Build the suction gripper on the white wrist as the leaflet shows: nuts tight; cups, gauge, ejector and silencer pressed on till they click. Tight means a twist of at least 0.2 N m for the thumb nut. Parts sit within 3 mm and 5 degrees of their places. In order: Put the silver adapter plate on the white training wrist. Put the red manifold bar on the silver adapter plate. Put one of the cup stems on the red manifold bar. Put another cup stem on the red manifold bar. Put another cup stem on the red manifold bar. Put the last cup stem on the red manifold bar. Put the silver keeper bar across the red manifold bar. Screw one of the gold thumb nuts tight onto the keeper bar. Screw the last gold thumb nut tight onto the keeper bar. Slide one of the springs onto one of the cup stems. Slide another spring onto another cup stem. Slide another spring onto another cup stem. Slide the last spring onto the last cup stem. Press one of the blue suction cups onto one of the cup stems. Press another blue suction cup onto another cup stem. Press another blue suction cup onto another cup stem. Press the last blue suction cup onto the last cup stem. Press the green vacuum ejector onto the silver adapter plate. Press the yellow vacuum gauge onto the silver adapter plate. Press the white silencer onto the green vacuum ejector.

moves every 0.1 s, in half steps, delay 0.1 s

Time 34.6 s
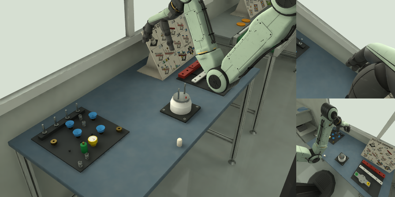C535 R509640548500600500420500560115t519487648i527625649m505626650r484626645e569651495

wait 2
Ri501500500m501500500r500488501
Ri502500500m502500500r500451492
Ri503500500m502500500r502430465
Rm502500500r503442438
Rr503474446
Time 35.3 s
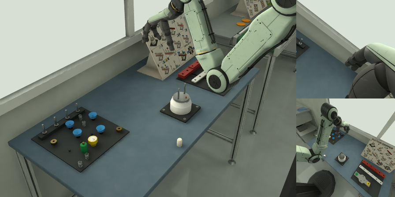C535 R509640548500600500420500560115t519487647i530625649m507626650r486553609e569651495

hold
Rr500500492
Ri500499500
R511508506t500504501i500494501m500496500
R527518519t500507501i500493501m500493500
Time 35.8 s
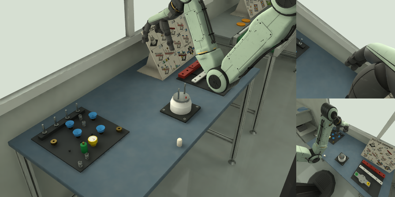C535 R510641549500600500420500560115t520488648i530622650m508625650r486548580e570652495

R546530534t500508501i500494500m500490500
R562542546t500506500i500496500m500495500
R572548551t500502500i500499500m501500500
R573548553t500510501i500495501m500496500r500500498
R573548553t500502500i500498500m500498500r500500499
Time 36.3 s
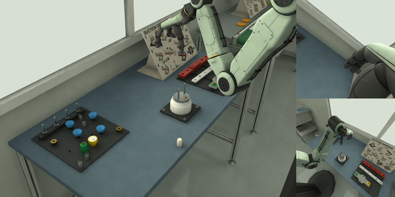C535 R526652561500600500420500560099t520498649i530615650m509617650r486548580e582655494

R572550551t500506501i500498500m500497500
R573550553t500497499i500501499r500500501
R573550553
R573550553
R573550553t500498500
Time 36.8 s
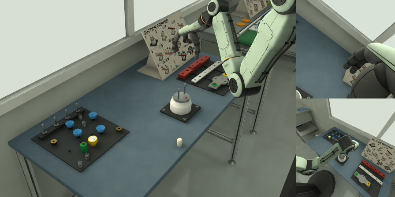C535 R547666576500600499420500560096t520499648i530614650m508614650r486548580e592657493

R573550553501502499500
R573548553
R573548553
R573548553
R573550553
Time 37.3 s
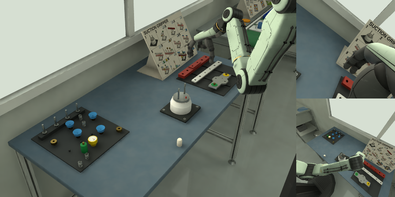C535 R568680591500600499420500560097t520498649i530614650m508614650r486548580e599656498

R573550553
R573548553
R573548553
R572550551
R568552549
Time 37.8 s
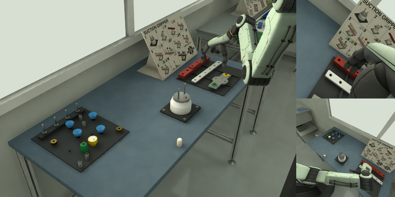C535 R588694605500600499420500560097t520498649i530614650m508614650r486548580e606651507

R560554543
R546554534
R528548523
R512536511
R503520503
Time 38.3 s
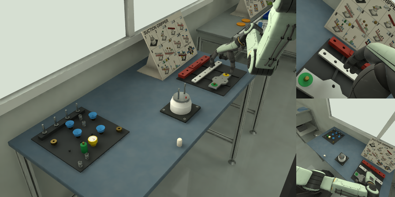C535 R599708614500600499420500560097t520498649i530614650m508614650r486548580e611646515

R500508500
hold
hold
R497534497500502500500
R496566496
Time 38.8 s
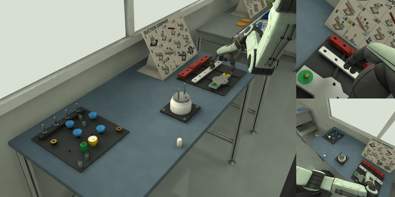C535 R599712613500600500421500561097t520498649i530614650m508614650r486548580e611646515

R497570497
R499554501t500502500i500497500m500498500
R500536500t500505500i500493500m500495500
R500518500t500508500i500491500m500492500
Rt500510500i500490500m500490500
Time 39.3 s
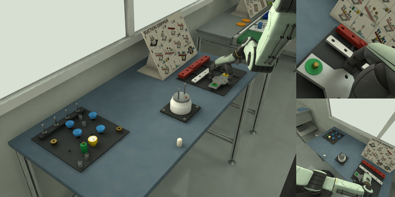C535 R599724613500600500421500561089t520501649i530609649m508609650r486548580e611644518

R500506497t499513500i500493501m500489500
Rt500511500i500498501m499500500
Rt500514500i500492500m500495499r500500498
Rt501529498i499484499m500486497r500500496
Rt502541495i499477498m500479496
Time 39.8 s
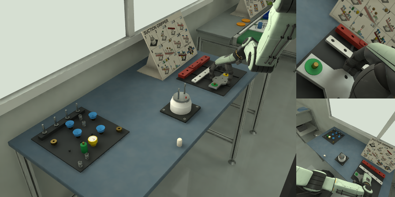C535 R599724613500600500421500561079t520506649i531604650m508604650r486548578e612644517

Rr500500496
Rt503543494i499477498m499479497r500500497
Rt502533497i499483499m499485498
Rt500511500i499494500m500495500r500500501
R499506499t500499500i500501500m500501500r500500502
Rr500500502
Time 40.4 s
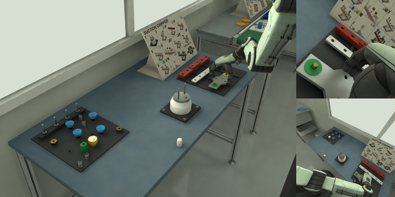C535 R599724613500600500421500561079t519506649i531603650m508604650r487548574e611644517

R500504497i500501500m500501500
Rt500501500i500502500m500501500
Rt500498500i500503500m500503500
Rt500494500i500509500m500507500r500500501
Rt500491500i500512500m500509500r500500503
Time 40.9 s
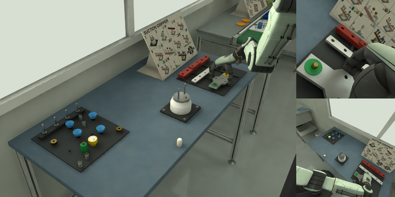C535 R599724613500600500421500561084t519503649i531606650m509607650r487548576e611644517

Rt500494500i500512500m500506500
R497498500t501498500r500500502
R500482500t500502500r500500501
R500462500t500506501i500497501m500497500
R500448500t500513502i500491501m499493500r500501497
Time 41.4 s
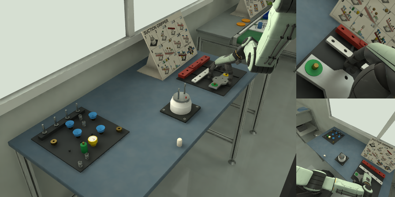C535 R599722613500600500421500561101t519497649i531619650m509614650r486548579e611645516

R499444499t500500499i500499500m500501500r500500501
R499450499t500496499i500499499m500503500
R500462500
R501480501
hold
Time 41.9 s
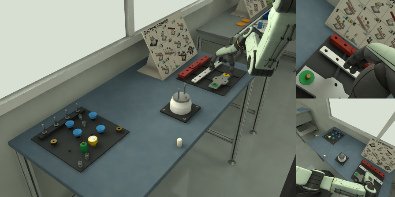C535 R599709613500600500421500561096t519499649i531614650m508614650r487548580e611647514

R500500500
hold
R500504500
R501532499
R503562497
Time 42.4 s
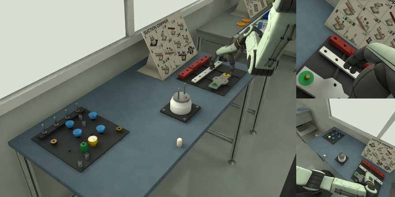C535 R599712613500600500421500561097t519498649i531614650m508614650r487548580e611646515

R502568496
R500554497t500502500i500497500m500498500
R500536500t500505500i500493500m500495500
R500518500t500508500i500491500m500491500
R500506500t500510500i500490500m500490500
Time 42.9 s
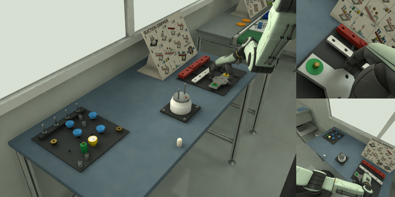C535 R599724613500600500421500561087t519502649i531609650m508609650r487548580e612645517

Rt500512500i500493500m500489500
Ri500493500m500501500
Rt500507501i500495501m500497500r500500499
Rt501523499i499488500m500489498r500500497
Rt502537496i498481499m499481497r500500496
Rt503542494i498478498m499480496r500500496
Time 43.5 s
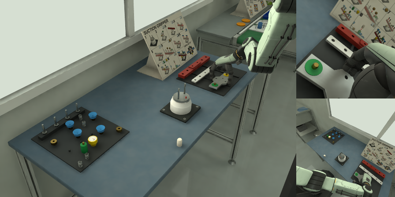C535 R600724613500600500421500561078t519507649i531604650m508604650r487548577e612645517

Rt503542493i498478498m499479496r500500496
Rt502532497i499483499m500484498r500500498
Rt500511500i500494500m500495500r500500501
R499504499t500499500i500501500m500501500r500500503
Rr500500502
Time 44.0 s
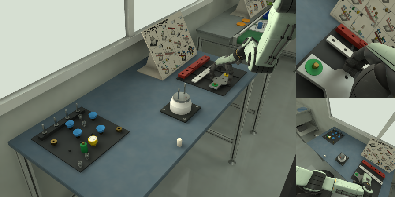C535 R599724613500600500421500561080t519506649i531604650m508605650r487548576e611645517

Rt500499500i500501500m500501500
Ri500501500m500501500
Rt500498500i500503500m500503500
Rt500494500i500509500m500507500r500500501
Rt500491500i500512500m500508500r500500502
Rt501492500i500511500m500505500r500500503
R500498500t501497500
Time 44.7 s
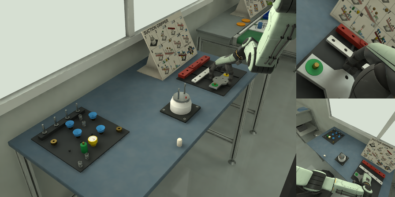C535 R599724613500600500421500561099t519497649i531615650m508613650r487548578e612645517

R500480500t500501500i500501500
R500462500t500509501i500494501m500497500r500500499
R499448499t500516502i500489501m500493500r500500497
R500444497t500500499i500499500m500501500r500500501
R500450500t500497499i500502499m500502500r500500502
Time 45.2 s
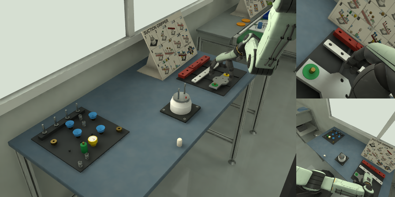C535 R599717613500600500421500561089t520503650i531613651m508611650r487548578e611646515

R500464500t500492499i500503499m500504500
R500482500m500502500
R500494500
hold
hold
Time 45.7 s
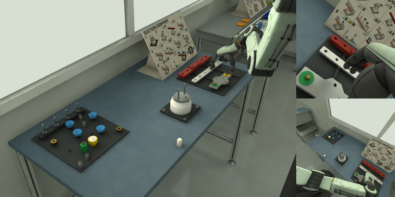C535 R599709613500600500421500561097t520498649i531614650m508614650r487548580e611647514

R499478508500492500500t500499500i500502500m500502500
R499454517500482500500t500498500
R501432526500474500500
R500418530499470501500
R499408533499466501500
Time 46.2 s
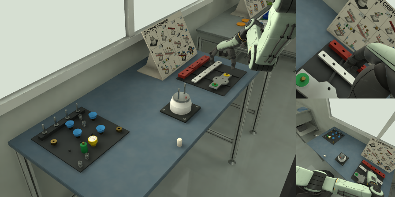C535 R599697617500600500412500548101t519496649i531616650m508616650r487548580e613639524

R499406533500466500500
R500414530500470500500
R500428524499474501500
R500444518499478501500
R499460514500484500500
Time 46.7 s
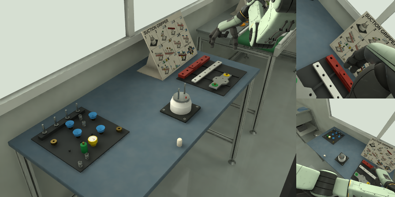C535 R599675625500600500402500521101t519496649i531616650m508616650r487548580e615622540

R498478507
hold
hold
hold
R500502500
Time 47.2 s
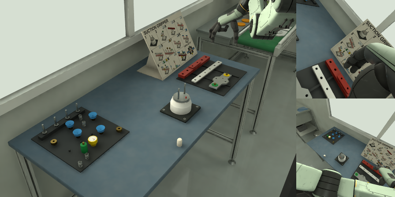C535 R599671626500600500401500517101t519496649i531616650m508616650r487548580e615619541

R500508500e500506503
R500522500e500520503
R500538500e499534501
R500548500e500540500
R500548500e500540500
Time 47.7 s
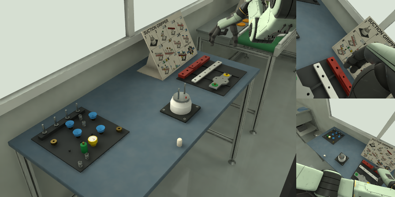C535 R599679626500600500401500517101t519496649i531616650m508616650r487548580e616626542

R500540500e499538501
R500534500e499538501
R499536499e499538501
R499536499e500536500
R500534500e499534501
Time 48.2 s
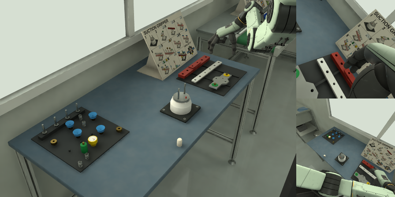C535 R599690626500600500401500517101t519496649i531616650m508616650r487548580e615636541

R500532500e500534503
R500530500e499536501
R500520500e500534503
hold
hold
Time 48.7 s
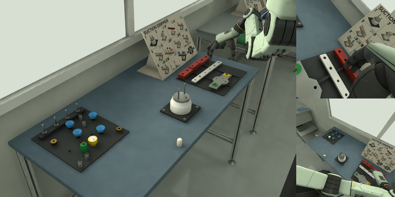C535 R599696626500600500401500517101t519496649i531616650m508616650r487548580e616645542

hold
hold
hold
R499512487500492500500
R500524476500484500500
R501536467500476500500
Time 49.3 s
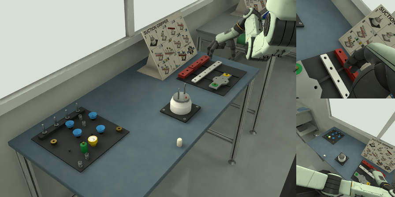C535 R599698624500600500401500512101t519496649i531616650m508616650r487548580e615646541

R500544460499472499500
R500550460499474499500
R499548466500476500500
R500538479500484500500
R501526489
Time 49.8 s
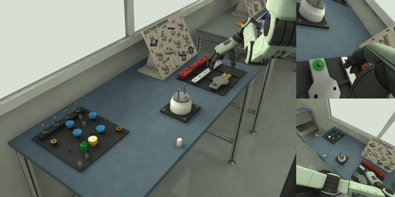C535 R599709615500600500400500490101t519496649i531616650m508616650r487548580e615649539

R500512494500498500500
hold
hold
hold
R503518500497502500500
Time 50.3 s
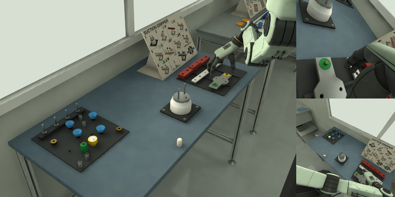C535 R599712614500600500401500487101t519496649i531616650m508616650r487548580e615649538

R504538499
R501548499500502500500
R501548501t500501500i500497500m500498500
R500534500t500505500i500494500m500495500
R500518500t500508500i500491500m500492500
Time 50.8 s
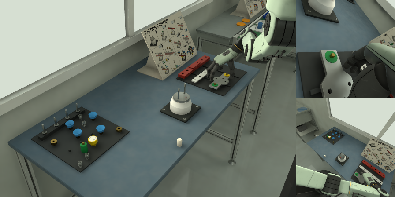C535 R600724614500600499401500488097t520498649i531613650m508614650r487548580e615646541

Rt500510500i500490500m500490500
R500502500t500510500i500489500m500489500
Rt500511500i500501500m500490500
Rt500513500i500494500m500495499r500500498
Rt501529498i499486500m500489498r500500496
R500500500t502541495i499479499m499481497
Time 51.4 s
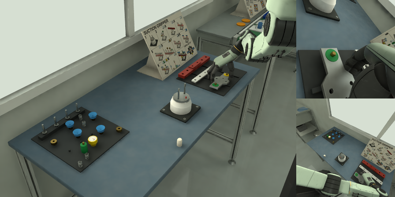C535 R600725614500600499401500488080t520506649i531605650m508606650r487548579e615646541

Rr500500496
Rt503542493i499477498m499479496r500500497
R500496500r500500497
R499480499r500501497
R495466494500504500500
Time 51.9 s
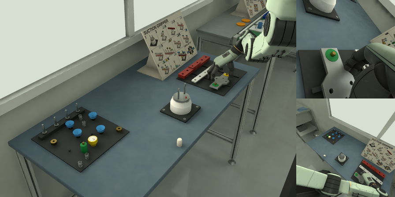C535 R600723614501600500401501488070t519513649i531601650m508602649r487548573e615647540

R487468485499510501500i498480497m500481497r500501497
R481464482500512503500t502528496i499484499m500486499r500501497
R480464478500514503500t502520498i499489499m500490499r500501497
R479466476500516500500t501512499i499493500m500494500r500501497
R476468473499518499500t501508500i499496500m500496500r500501498
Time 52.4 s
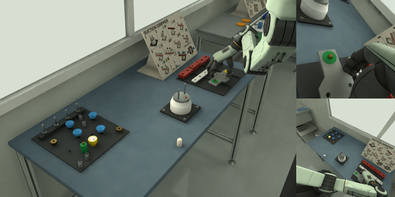C535 R596714609500600500400500499067t519512649i531597650m508599649r486550568e612660529

R469468468499522501500t501506500i500497500m500498500r500501499
R465466464499524501500t501505500r500501501
R461468457500526500500t500498500i500503500m500501500r500499509
R469476468500522500500
R485490486r500500508
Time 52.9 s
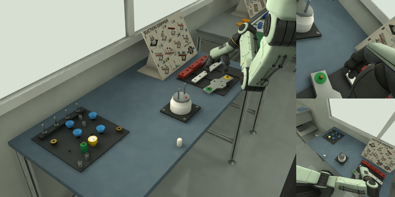C535 R587705600500600500402500521062t520516649i531596650m509597649r487550572e607671515

Rr500499505
Rr500498504
hold
hold
R503492500500508500500t500498500i500501500m500501500
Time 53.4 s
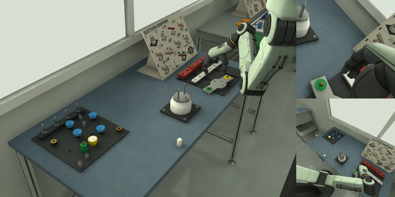C535 R586704599500600500403500523063t519515649i531598650m509598649r487548580e607671515

R508486503500516500500t500495500i500505500m500505500
R512486508500524500500t500492500i500508500m500508501
R515486508500530500500t500490500i500510500m500510501
R518494508500532500500t500490500i500509500m500509500
R518504508500534500500
